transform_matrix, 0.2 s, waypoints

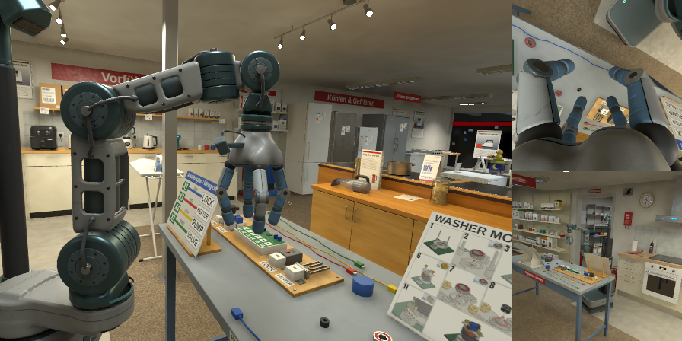R 493 -95 302, 0 0 -100, 0 100 0, 84, tips 0 -62 157, 42 0 164, 0 41 164, -42 0 164. Base. Camera 389 -629 467, 20 97 -15, 98 -19 5
matrix: -1.000 0.000 0.000 0.493 0.000 1.000 0.000 -0.095 0.000 0.000 -1.000 0.302; gripper: 0.084; thumb: 0.000 -0.062 0.157; index: 0.042 0.000 0.164; middle: 0.000 0.041 0.164; ring: -0.042 0.000 0.164
base: 0.000 0.000 0.000

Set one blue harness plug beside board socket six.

gripper: 0.065; index: 0.032 0.000 0.161; middle: 0.000 0.019 0.158; ring: -0.032 0.000 0.161
